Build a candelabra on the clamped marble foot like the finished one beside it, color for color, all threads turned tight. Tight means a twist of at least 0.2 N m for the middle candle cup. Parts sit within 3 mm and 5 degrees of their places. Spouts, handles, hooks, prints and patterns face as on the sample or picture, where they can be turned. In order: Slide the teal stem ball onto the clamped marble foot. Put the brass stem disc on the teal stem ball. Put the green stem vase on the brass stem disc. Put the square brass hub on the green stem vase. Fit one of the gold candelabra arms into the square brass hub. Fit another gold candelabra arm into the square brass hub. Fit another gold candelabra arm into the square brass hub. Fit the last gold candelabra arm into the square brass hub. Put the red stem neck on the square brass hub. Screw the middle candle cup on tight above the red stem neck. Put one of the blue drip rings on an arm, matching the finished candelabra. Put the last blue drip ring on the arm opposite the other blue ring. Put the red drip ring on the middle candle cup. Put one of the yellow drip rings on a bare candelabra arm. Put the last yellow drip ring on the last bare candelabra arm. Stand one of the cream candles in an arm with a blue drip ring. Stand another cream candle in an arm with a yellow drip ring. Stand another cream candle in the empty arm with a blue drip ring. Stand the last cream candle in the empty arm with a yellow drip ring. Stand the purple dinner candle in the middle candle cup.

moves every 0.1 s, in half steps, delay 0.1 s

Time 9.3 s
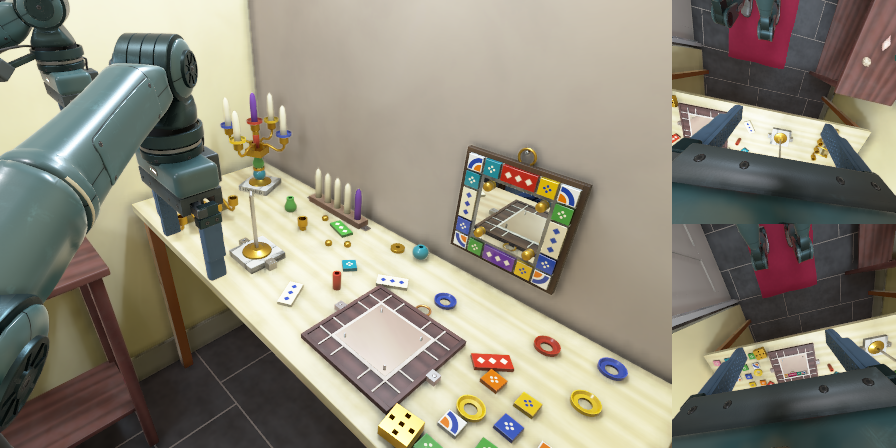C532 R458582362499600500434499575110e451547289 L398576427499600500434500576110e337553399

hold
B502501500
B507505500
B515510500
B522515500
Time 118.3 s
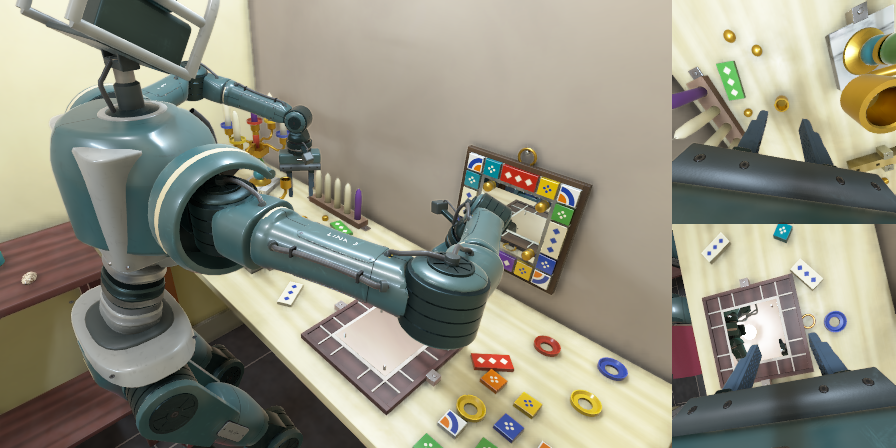C532 R551645423472591532576500565067e531581339 L480656526499600498401499485045e411579542

L500558503
L500536500
L500520500
L500510500
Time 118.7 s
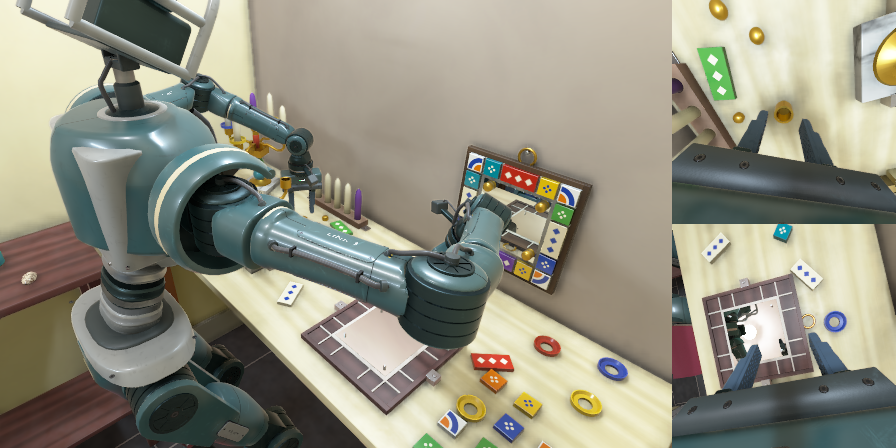C532 R551645423472591532576500565067e531581339 L480668527499600500402499481045e413583541

hold
hold
hold
L500508500
L500520500497500500500
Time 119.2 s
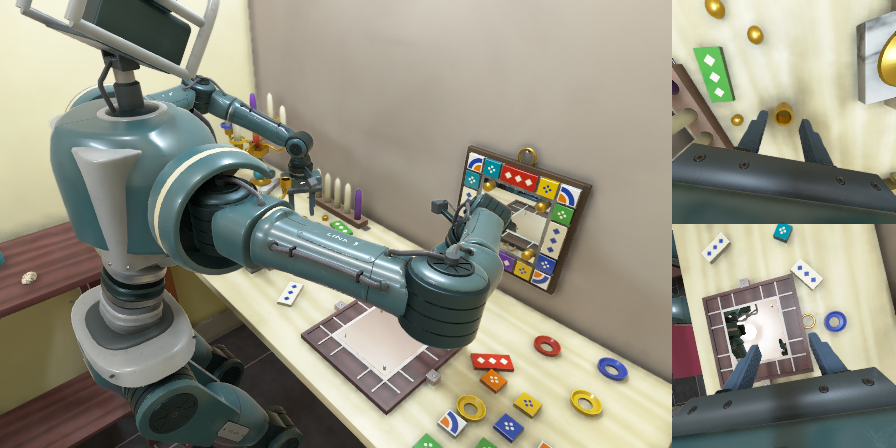C532 R551645423472591532576500565067e531581340 L480669527499600500402499482045e413584541

L499534501e506510497
L500540500
L500534500
L500524500
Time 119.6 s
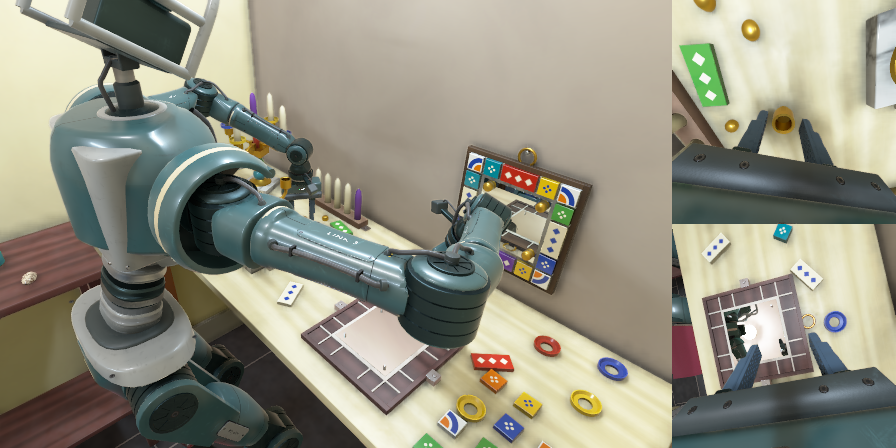C532 R551645423472591532576500565067e531581340 L480676527499600499402499482045e414587540

hold
hold
L500500500500500500472
hold
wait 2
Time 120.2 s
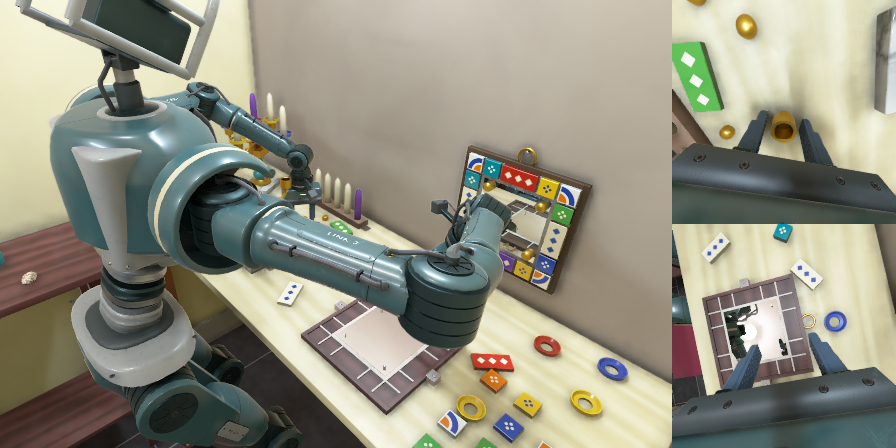C532 R551645423472591532576500565067e531581340 L480678527499600499402499482045e415588540

hold
hold
hold
hold
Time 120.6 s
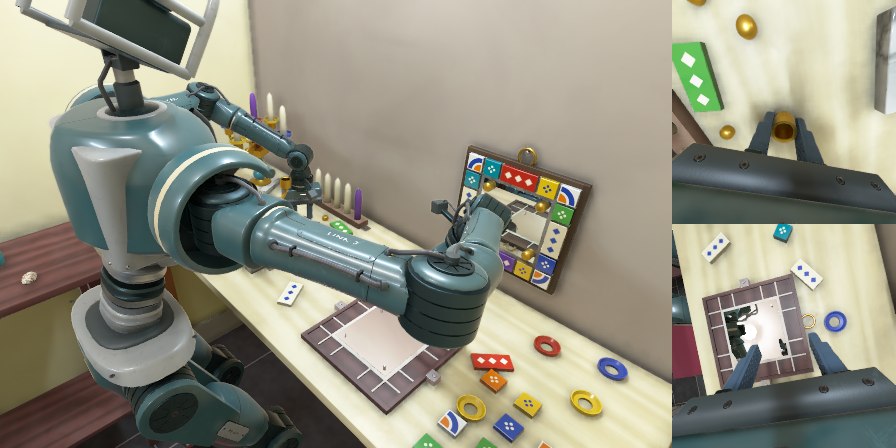C532 R551645423472591532576500565067e531581340 L480678527499600499402499482028e415588540

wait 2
L500486500
L500470500
L500454500
L500444500
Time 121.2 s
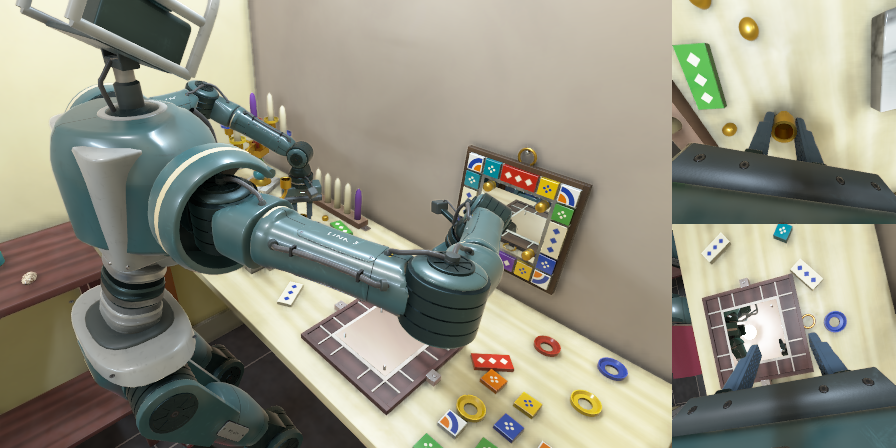C532 R551645423472591532576500565067e531581340 L480674527499600499402499482028e413585541

L500440500
L500440500
Re501500501 L500440500e491466503
L501440499
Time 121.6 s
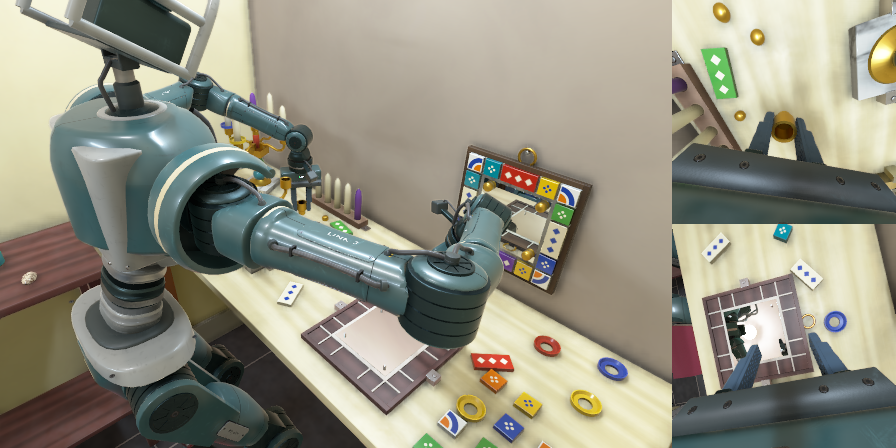C532 R551645423472591532576500565067e531581340 L480661527499600499402499482028e411579542

L500440500
L500440500
L500442500
L500442500
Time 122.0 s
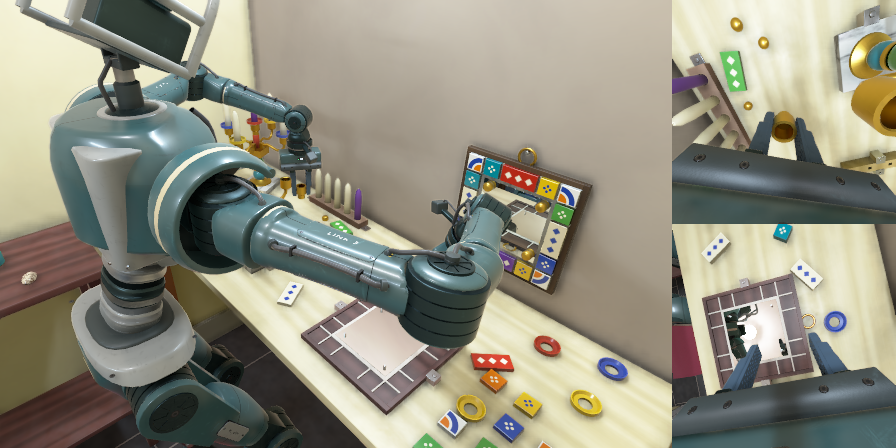C532 R551645423472591532576500565067e531581340 L480648527499600499402499481028e409573542

L500440500
L500440500e494468497
L500440500
L496438496500498500500
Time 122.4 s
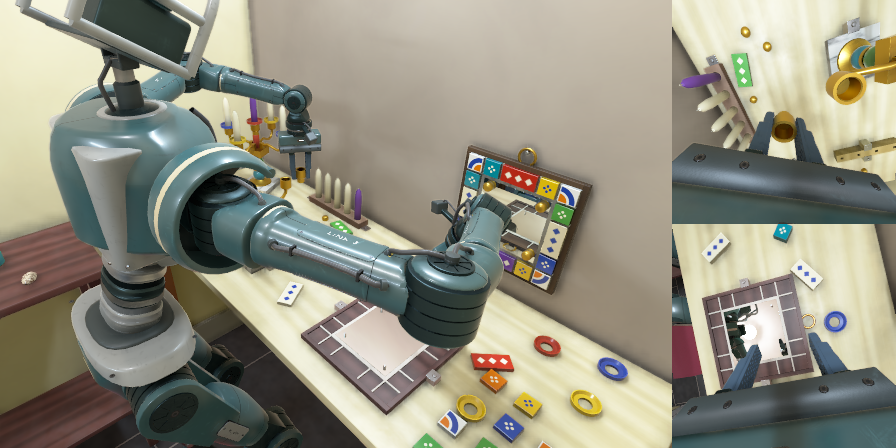C532 R551645423472591532576500565067e531581340 L480635527499600499402499481028e407567541

L484430480500494500500
L469426461500490500500
L448434436500484500500e466462496
L433448417500478500500e461464496
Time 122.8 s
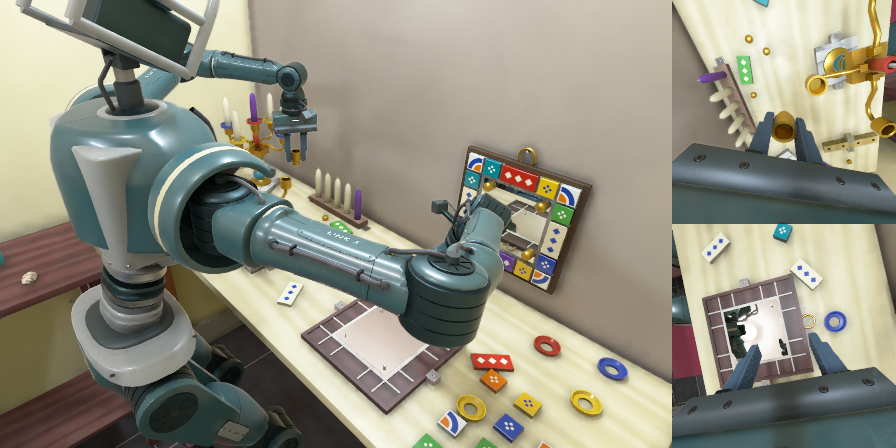C532 R551645423472591532576500565067e531581340 L475620521500600499403500476028e401560541

L425468408499476501500e463474496
L422486406499478501500e469482496
L426506410499482501500e477486496
L436520420499486501500
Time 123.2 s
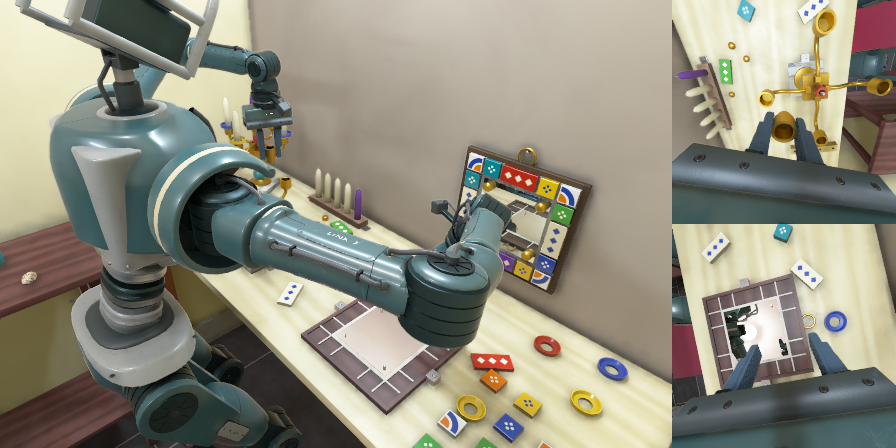C532 R551645423472591532576501565067e531581340 L459614501500600500408500460028e394555540

L458530449
L481532477
L493526490
L500514497
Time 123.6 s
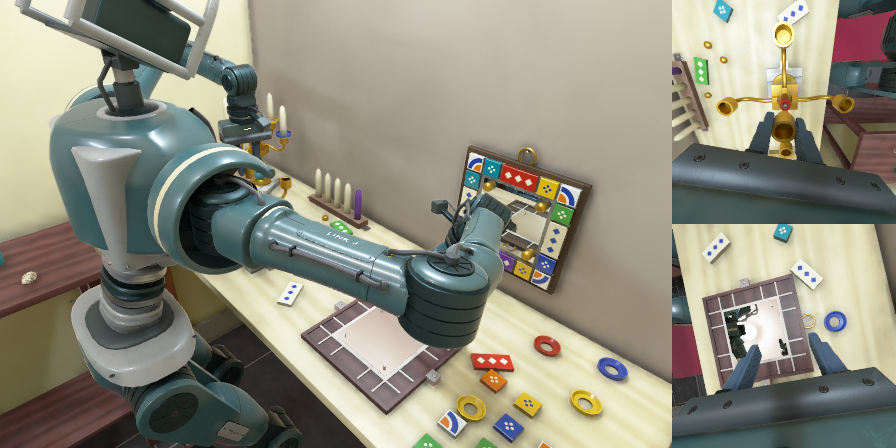C532 R551645423472591532576500565067e531581340 L451620492499600499410499456028e394556541

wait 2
L500500500
hold
L500502500
L500514500
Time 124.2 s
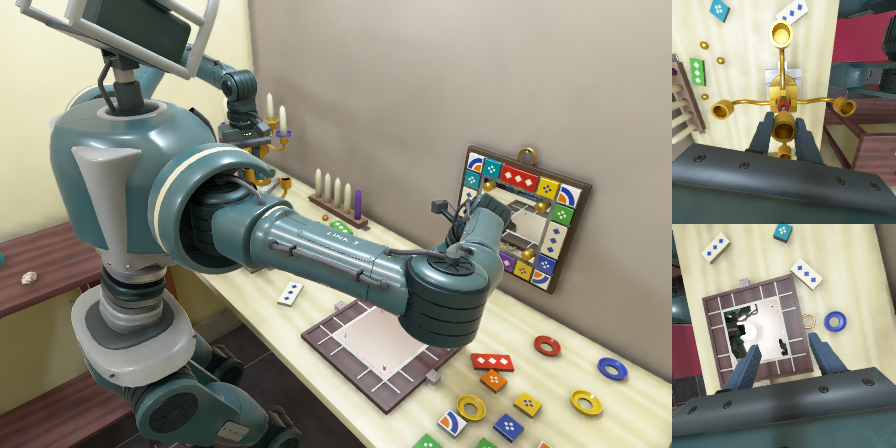C532 R551645423472591532576500565067e531581340 L451621492500600499410499456028e395557541

L501526501
L501530501
L500526500
L500520500
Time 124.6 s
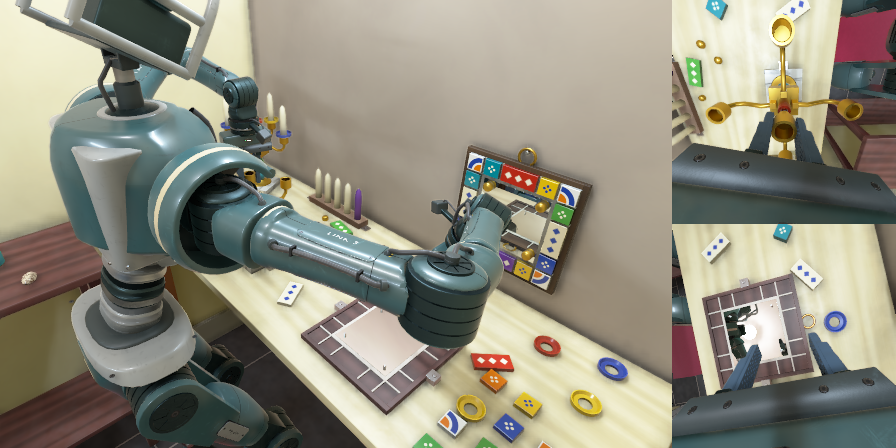C532 R551645423472591532576500565067e531581340 L451626492499600499410499456028e396559541

L500512500
L500506500
hold
hold
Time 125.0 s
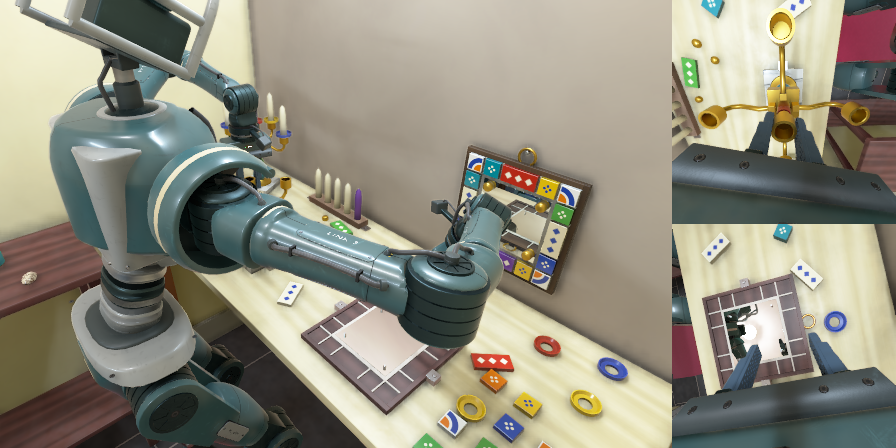C532 R551645423472591532576500565067e531581340 L451628492499600499410499456028e396560542

L500500500500512500500
L500502500501534499500
L500502500501558499500
L500502500501578499500
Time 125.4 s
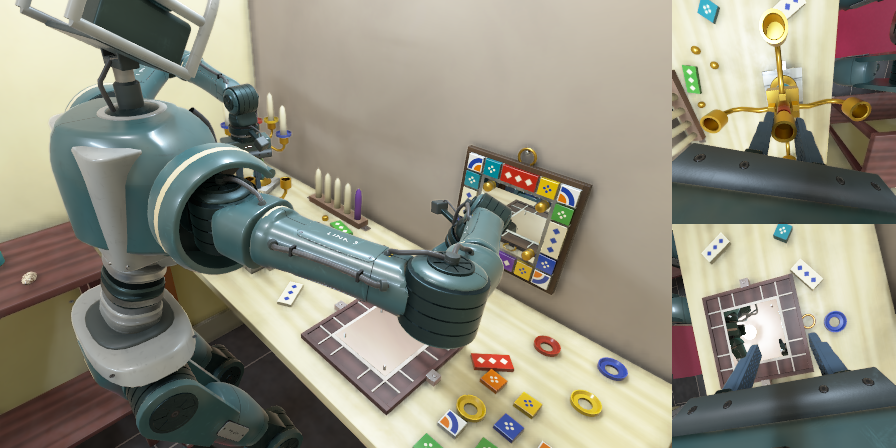C532 R551645423472591532576500565067e531581340 L451628492499600499404499472028e396561542

L500502500500588497500
L500502500500594497500
L500502500500594497500
L500502500500592497500
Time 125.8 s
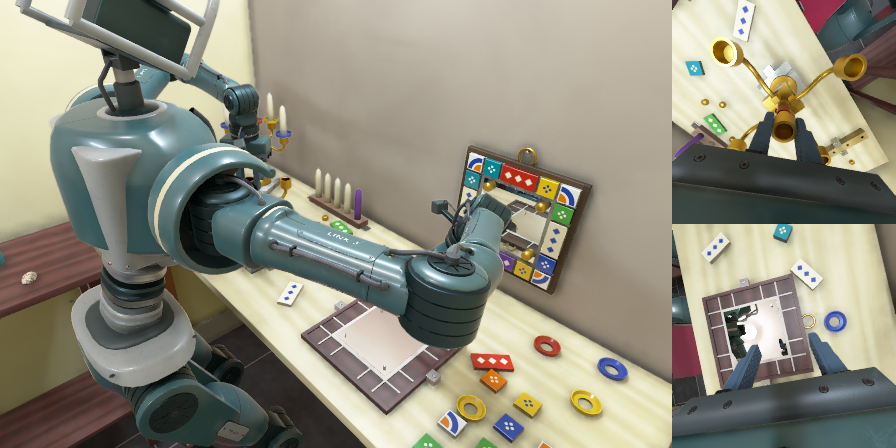C532 R551645423472591532576500565067e531581340 L451628492499600499407499537028e397564543

L500502500500592497500
L500502500499594499500
L500502500499594499500
L500502500499594499500
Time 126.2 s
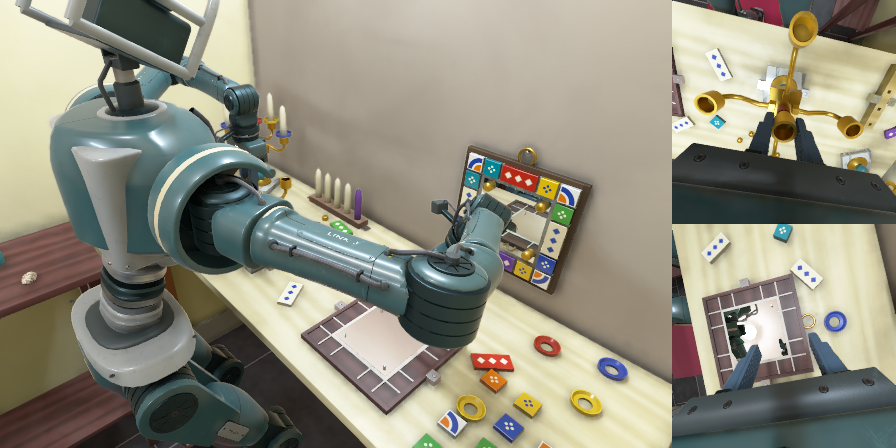C532 R551645423472591532576500565067e531581340 L451628492499600499452500588028e397566543

L500502500499592499500
L500502500499592499500
L500502500499594499500
L500502500499594499500
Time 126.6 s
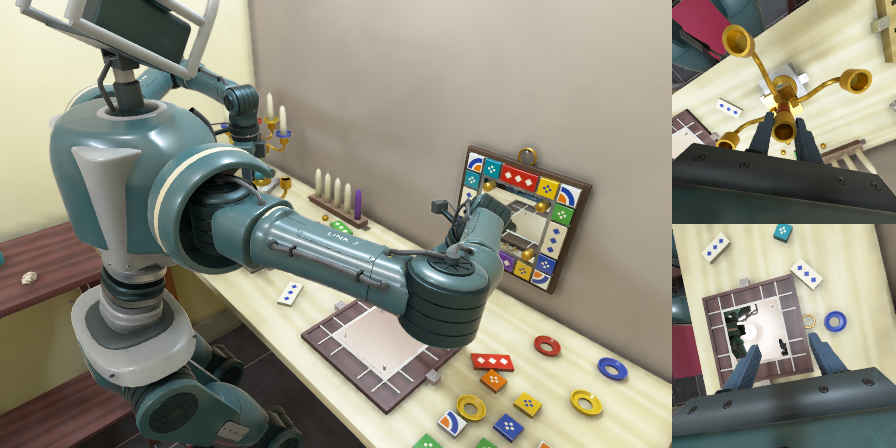C532 R551645423472591532576500565067e531581340 L451628492499600500519500598028e397569543

L500502500499592499500
L500502500499592499500
L500502500497590500500
L500502500497592500500
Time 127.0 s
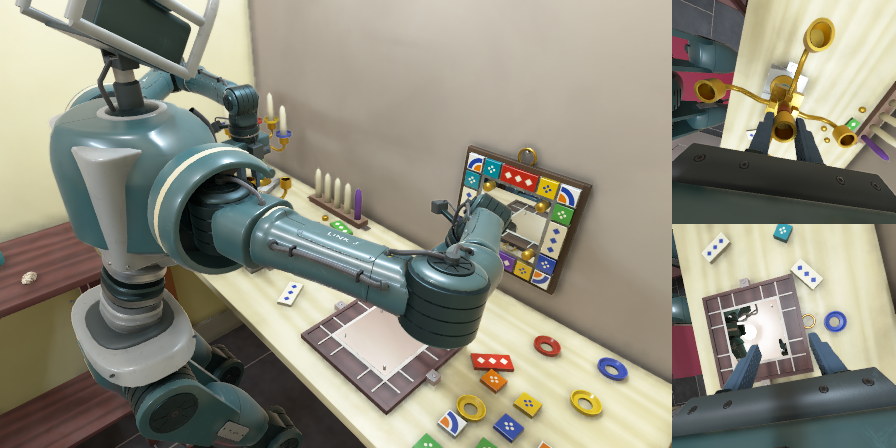C532 R551645423472591532576500565067e531581340 L451628492499600500578501563028e397571544

L500502500497592500500
L500502500497592500500
L500502500497592500500
L500502500497592500500
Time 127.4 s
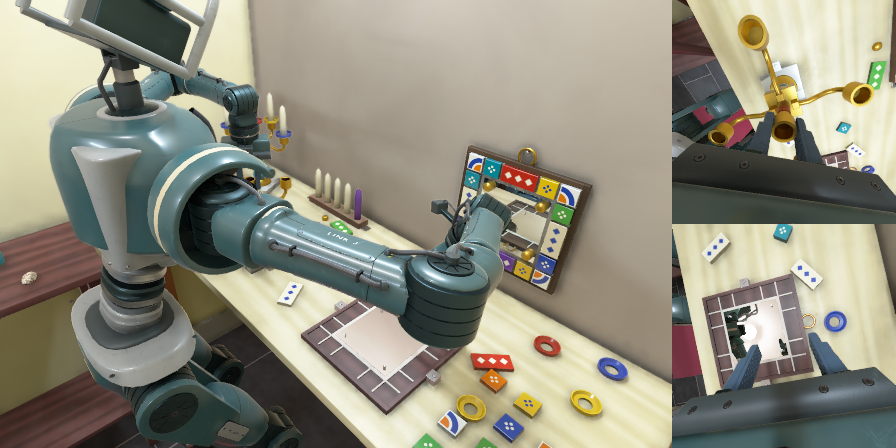C532 R551645423472591532576500565067e531581340 L451629492500600500600500499028e397573544

L500504500497592500500
L500502500499592501500
L500502500499592501500
L500502500499594501500
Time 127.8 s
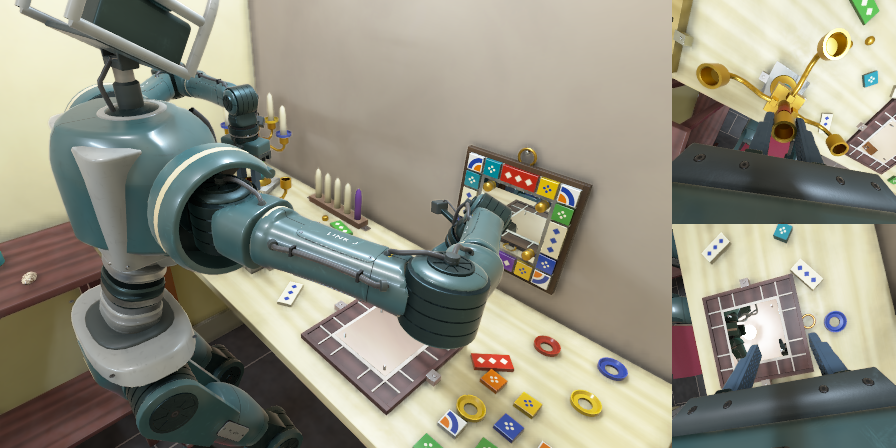C532 R551645423472591532576500565067e531581340 L451629492500600500576500435028e397575544

L500504500500594500500
L500502500500592500500
L500502500500592500500
L500502500500592500500
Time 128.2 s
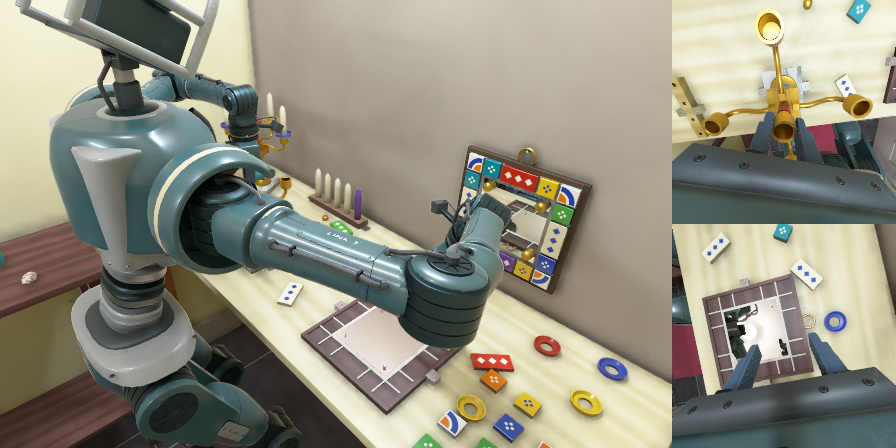C532 R551645423472591532576500565067e531581340 L451629492500600499517499402028e397577544

L500502500500592500500
L500502500500586500500
L500502500500572500500
L500502500500552500500
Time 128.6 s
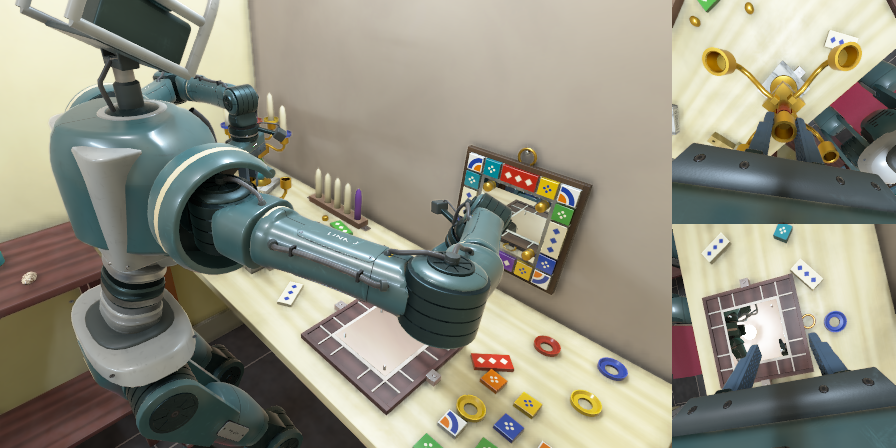C532 R551645423472591532576500565067e531581340 L451629492500600499454499411028e397579544

L500502500500526500500
L500502500500508500500
hold
hold
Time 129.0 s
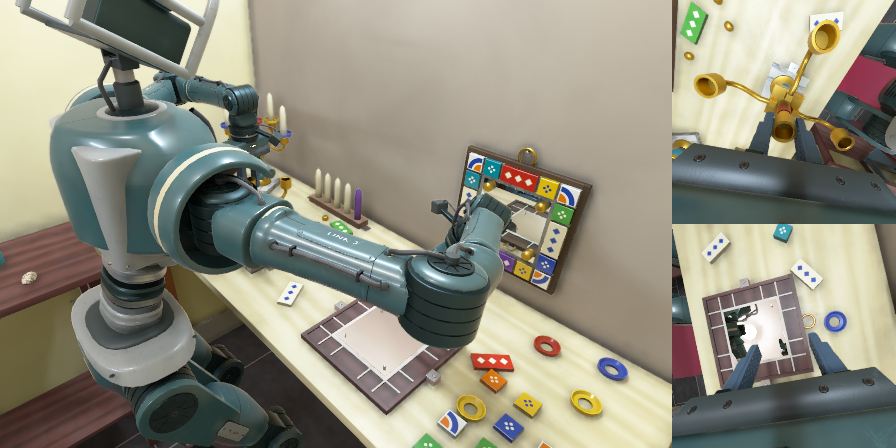C532 R551645423472591532576500565067e531581340 L451629492500600499439499421028e397579544

L500502500500476500510
L500502500500448500508
L500502500500420500500e499496501
L500502500500400500500
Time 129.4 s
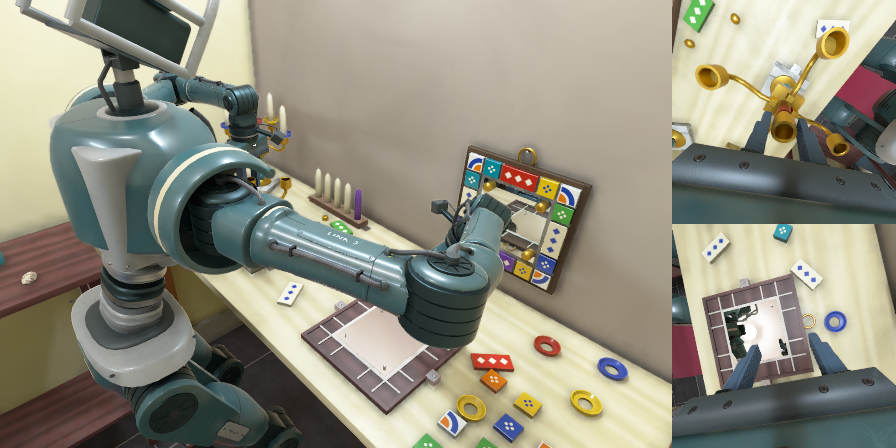C532 R551645423472591532576500565067e531581340 L451629492500600499460499408036e397579544

L500500500500392500500e497490500
L500500500499390501500
L501498501499390501500
L500498500500388500500
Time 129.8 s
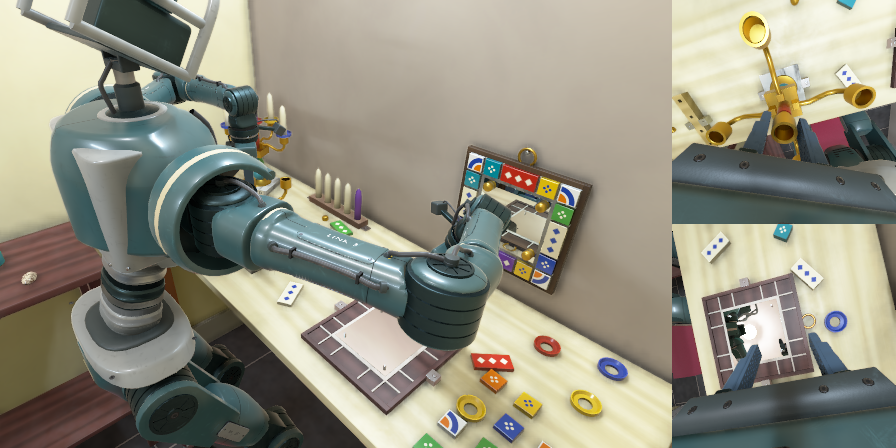C532 R551645423472591532576500565067e531582339 L451629492500600499539499408036e397578544

L500500500500388500500
L500500500499388501500e497490500
L500500500500388503500
L500500500501388501500
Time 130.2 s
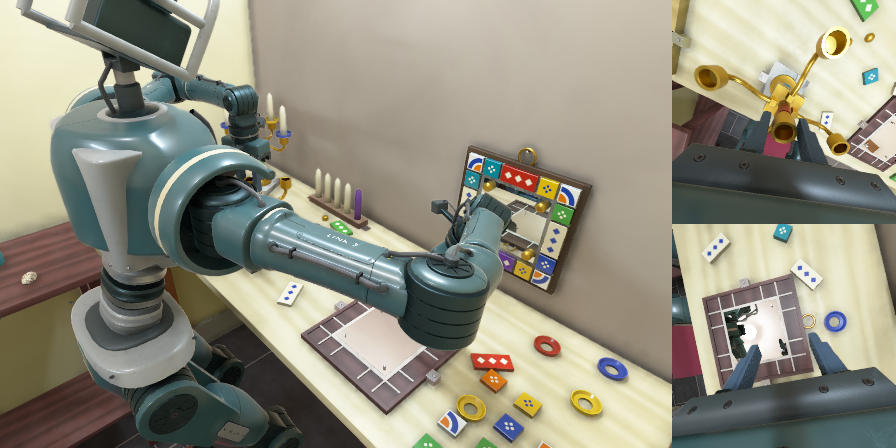C532 R551645423472591532576500565067e531581339 L451629492500600498594500467036e397576544

L500502500500388500500
L500500500500388500500
L500500500499390501500e501494499
L500500500499390501500
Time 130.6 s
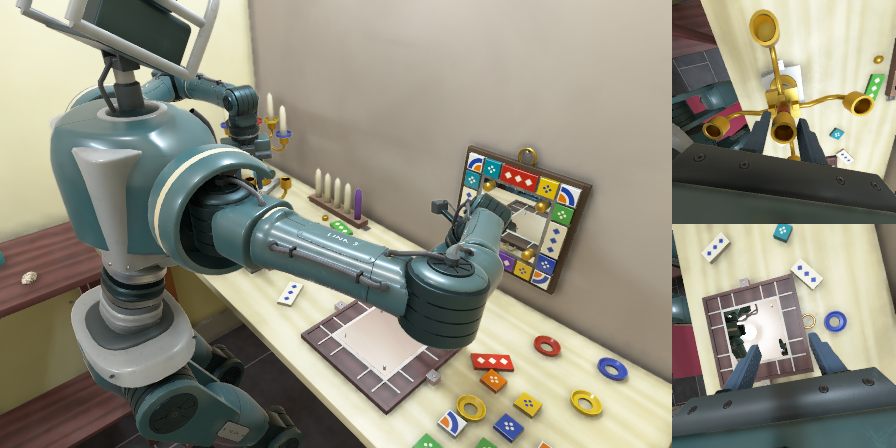C532 R551645423472591532576500565067e531581340 L451629492500600499588501548036e397576544

L500500500500388500500
L500502500500388500500e497492500
L500500500499388501500
L500498500499390501500
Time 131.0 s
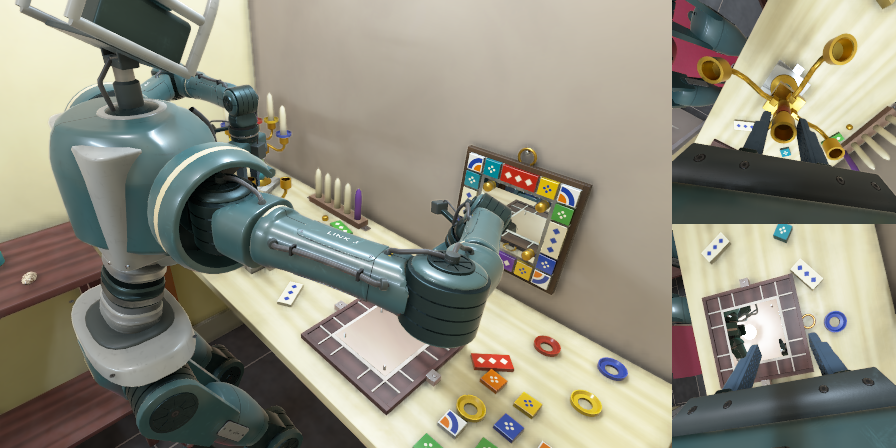C532 R551645423472591532576501565067e531582339 L451629492500600499524501597036e397574544

L500498500500388500500
L500500500501390501500
L500500500499390501500e503492497
L500500500499388501500
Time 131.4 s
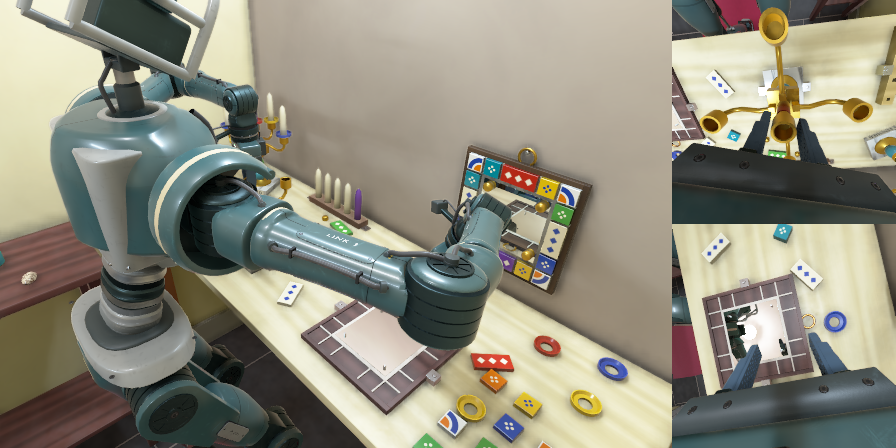C532 R551645423472591532576500565067e531581339 L451629492499600499444500583036e397573544

L500502500500388500500
L500502500500390500500e499490499
L500500500500388500500
L500498500500394500500
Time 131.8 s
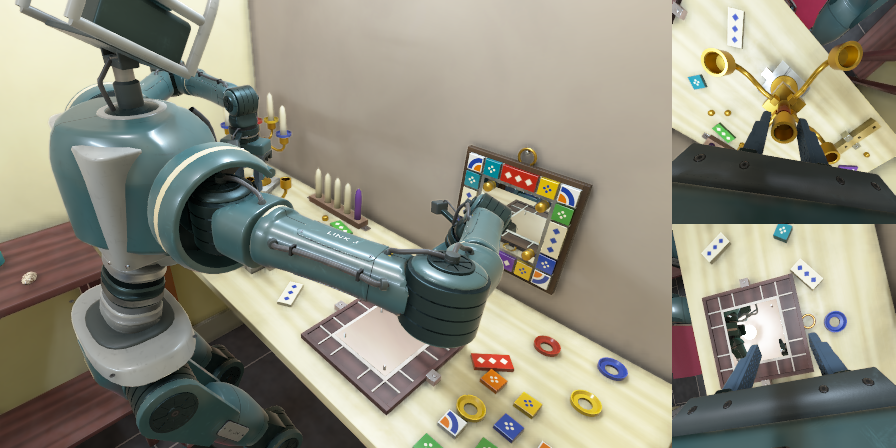C532 R551645423472591532576501565067e531581340 L451629492500600499401500514036e397572544

L500500500500412500500
L500500500499438501500
L500500500499466501500
hold
